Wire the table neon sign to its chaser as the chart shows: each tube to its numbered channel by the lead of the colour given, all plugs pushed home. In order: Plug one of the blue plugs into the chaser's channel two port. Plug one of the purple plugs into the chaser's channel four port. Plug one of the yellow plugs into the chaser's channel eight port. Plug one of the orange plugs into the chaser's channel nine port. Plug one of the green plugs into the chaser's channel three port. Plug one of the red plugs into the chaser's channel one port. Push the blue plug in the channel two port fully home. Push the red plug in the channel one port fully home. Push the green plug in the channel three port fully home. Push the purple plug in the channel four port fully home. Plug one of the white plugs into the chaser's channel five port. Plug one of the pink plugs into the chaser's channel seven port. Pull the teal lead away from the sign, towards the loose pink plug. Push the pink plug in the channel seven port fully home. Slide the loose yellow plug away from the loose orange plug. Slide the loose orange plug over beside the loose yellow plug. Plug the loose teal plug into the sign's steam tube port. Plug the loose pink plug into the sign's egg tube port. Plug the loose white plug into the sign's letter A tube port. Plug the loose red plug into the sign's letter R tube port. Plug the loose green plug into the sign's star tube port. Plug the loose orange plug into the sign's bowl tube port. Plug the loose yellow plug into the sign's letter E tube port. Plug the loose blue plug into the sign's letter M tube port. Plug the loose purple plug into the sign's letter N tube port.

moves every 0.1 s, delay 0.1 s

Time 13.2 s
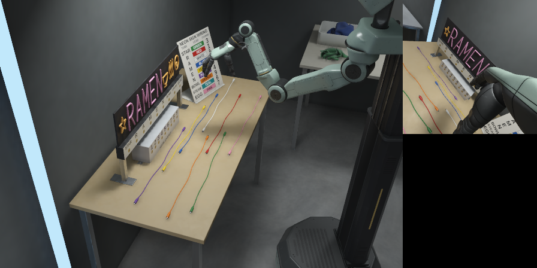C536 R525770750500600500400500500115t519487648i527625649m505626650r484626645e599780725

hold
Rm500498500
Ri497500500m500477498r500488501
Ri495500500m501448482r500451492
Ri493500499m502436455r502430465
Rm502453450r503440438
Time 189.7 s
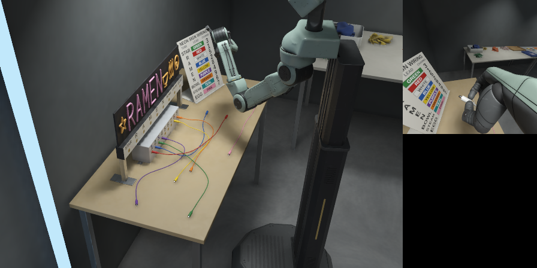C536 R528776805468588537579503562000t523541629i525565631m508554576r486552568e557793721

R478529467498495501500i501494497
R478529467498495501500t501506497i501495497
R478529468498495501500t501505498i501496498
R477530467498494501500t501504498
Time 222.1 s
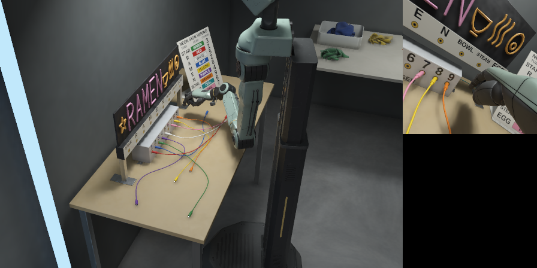C536 R491845784466593514421463548000t514592616i527611650m506597639r485589631e553821681

R505518511504488499500t498499501m500501501r500501501
R503514506503490499500i500501500m500501501r500501501
R502509504502494499500i500501500m500501501r500501501
R501505501t500500501m500501501r500501501
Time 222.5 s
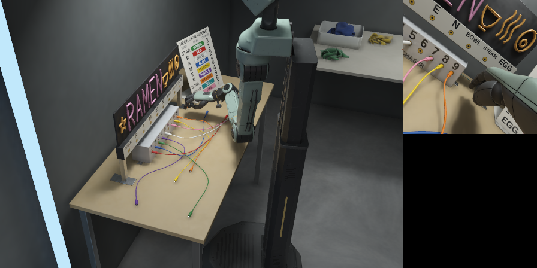C536 R493853788465593512413463532000t513590617i527613650m506599640r485590633e552819691

Rm500501501r500501501
R500500500500500500500m500501501r500501501
Rm500501501r500501501
Rt499500500m500501501r500501501
R496503501m500501501r500501501
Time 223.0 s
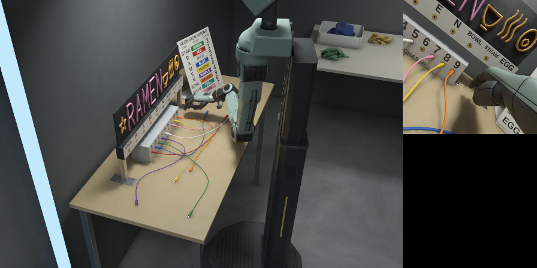C536 R493853788465593512412463531000t513590618i527613650m506600642r485592634e552819692

R492506502500500501500m500501501r500501501
R484510505501500502500m500501501r500501501
R477514509501500502500m500501501r500501501
R472514510501500503500m500501501r500501501
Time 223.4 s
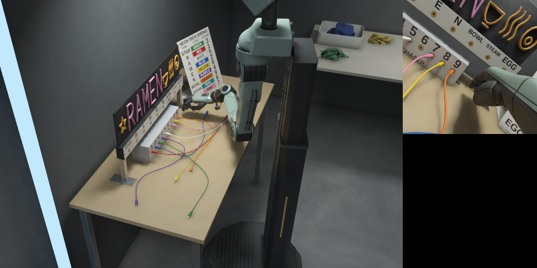C536 R489856789463592513413461530000t512590619i527613650m506602643r485593635e552818693

R470511511502500503500m500501501r500501501
R468508511502500503500m500501501r500501501
R467505512501500503500t500501500m500501501r500501501
R467505511501500503500m500501501r500502501
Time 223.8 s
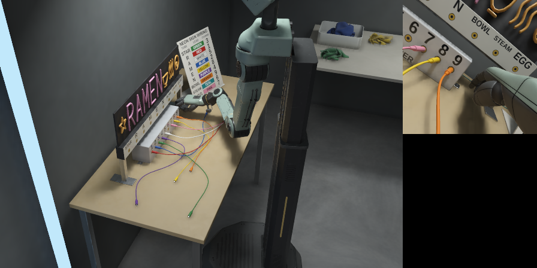C536 R475861794460590514414457529000t512590619i527613650m506603644r485595637e547816699

R467505512502501504500m500502501
R468505511t500500501r500502501
R468504511501500503500m500502501
R470502510
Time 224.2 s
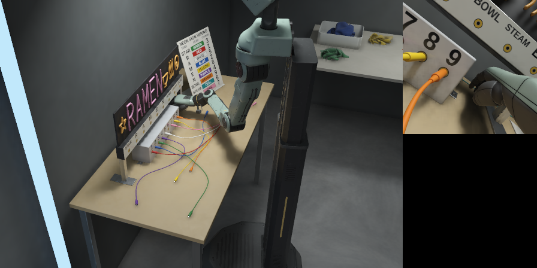C536 R461864799456589515416454529000t512591619i527613650m506605645r485597638e541813707

R473501510t499499501r500501501
R475501509m500501501
R477501508m500501501r500501501
R483503505500500499500m500502501r499501501
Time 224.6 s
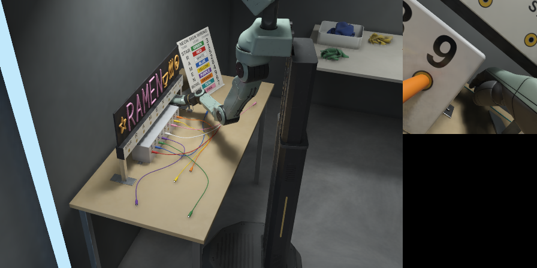C536 R448865804454588515417452529000t511590620i527613650m506607646r485598639e535807715

R491505503500500497500m500502501r499502501
R500506500499500497500
R508504497499501497500t500501500m500502501r500502501
R517503494
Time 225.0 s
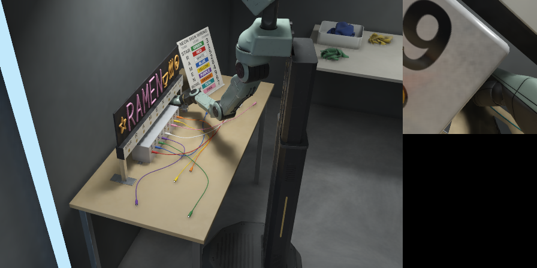C536 R444867805457589514416455529002t511590620i527613650m505609648r484600640e531804719

R522502491500500498500m500501501r500501501
R525501490t500500501m499499501r500501501
R527501491499500498500m499498501
R527501491498500498500m499497501r500501501
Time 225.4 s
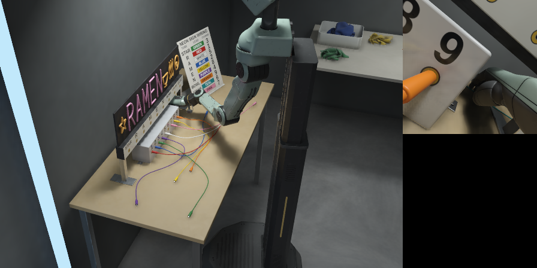C536 R452867802460590515415457529003t511591621i527614650m505613649r484603641e536809713

R527501490t499499501m500498501
R527501490499500498500m501498501r500501501
R527501490m501498501r500501501
R527501490499499498500m502498501r500502501
